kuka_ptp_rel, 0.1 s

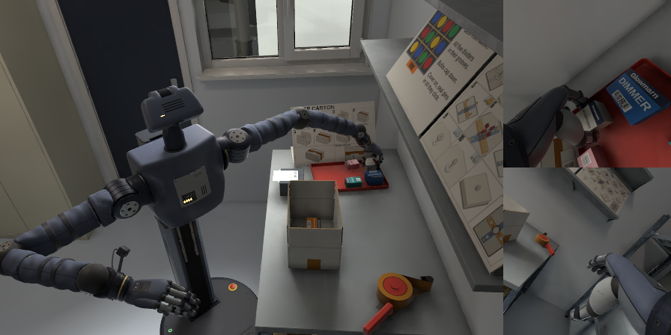R joints -11 88 18 123 113 -33 -22, 479 -262 286, 35 35 -87, 62 61 50, 88, tips 15 -5 124, 21 99 125, 4 99 125, -13 99 122, -28 99 105. L joints 68 92 -115 38 127 -32 -9, 217 894 34, -17 -1 -99, -55 -83 10, 43, tips 15 -16 125, 24 -73 126, 6 -74 125, -10 -41 66, -21 -39 59. Torso joints 733. Base. Camera 1069 -416 1095, -67 47 -57, 62 78 -8

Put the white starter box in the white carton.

L: PTP_REL {A1 0.01, A2 0.02, A3 0.03, A4 0.04, A5 -0.08, A6 0.00, A7 0.05}
L: GRIP(25.0)
L: SET_thumb({thumb_x 1.1, thumb_y -4.2, thumb_z -2.0})
L: SET_index({index_x -0.1, index_y 3.1, index_z -1.1})
L: SET_middle({middle_x -0.5, middle_y 3.3, middle_z -1.2})
L: SET_little({little_x 1.0, little_y 0.0, little_z -0.1})
